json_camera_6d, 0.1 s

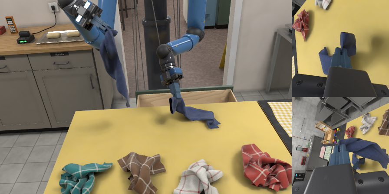R -144 -252 953, 74 57 -36, -56 81 14, 3. L 139 -1 1159, 23 93 -27, -62 36 70, 3. Base. Camera 1547, -7 -84 -54
{"right": {"position": [-0.144, -0.252, 0.953], "rotation": [-0.371, -0.097, -0.923, -0.565, 0.813, 0.142], "gripper": 0.003}, "left": {"position": [0.139, -0.001, 1.159], "rotation": [-0.745, -0.005, -0.667, -0.625, 0.355, 0.695], "gripper": 0.003}, "base": [0.000, 0.000, 0.000]}

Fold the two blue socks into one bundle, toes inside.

{"right": {"position": [-0.144, -0.252, 0.953], "rotation": [-0.371, -0.097, -0.923, -0.565, 0.813, 0.141], "gripper": 0.000}, "left": {"position": [0.161, -0.027, 1.141], "rotation": [-0.660, -0.059, -0.749, -0.712, 0.368, 0.598], "gripper": 0.000}, "base": [0.000, 0.000, 0.000]}
